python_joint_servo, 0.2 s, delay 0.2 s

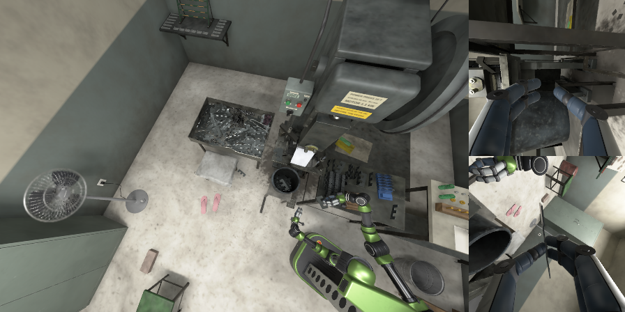R joints -52 67 48 34 -89 -104, 377 470 842, -75 58 -32, -56 -30 77, 0, tips 0 -8 144, 12 5 145, -12 5 146. L joints 93 -19 116 41 -89 -83, 274 519 503, 97 17 -15, -15 2 -99, 20, tips 0 19 146, 12 -18 146, -12 -18 146. Torso joints 230. Base. Camera -38 898 2167, 21 27 -94, 61 -79 -9
right.servo_j([-0.905, 1.168, 0.838, 0.595, -1.551, -1.824])
right.gripper.move(0.000)
right.move_thumb(0.000, -0.008, 0.144)
right.move_index(0.012, 0.005, 0.145)
right.move_middle(-0.012, 0.005, 0.146)
left.servo_j([1.624, -0.331, 2.016, 0.716, -1.545, -1.446])
left.gripper.move(0.020)
left.move_thumb(0.000, 0.019, 0.146)
left.move_index(0.012, -0.018, 0.146)
left.move_middle(-0.012, -0.018, 0.146)
torso.move(0.230)
base.move(0.000, 0.000, 0.000)

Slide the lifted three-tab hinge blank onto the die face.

right.servo_j([-0.905, 1.167, 0.839, 0.595, -1.552, -1.824])
right.move_thumb(0.000, 0.016, 0.131)
right.move_index(0.012, -0.017, 0.132)
right.move_middle(-0.012, -0.017, 0.134)
left.servo_j([1.699, -0.216, 1.923, 1.125, -1.682, -1.682])
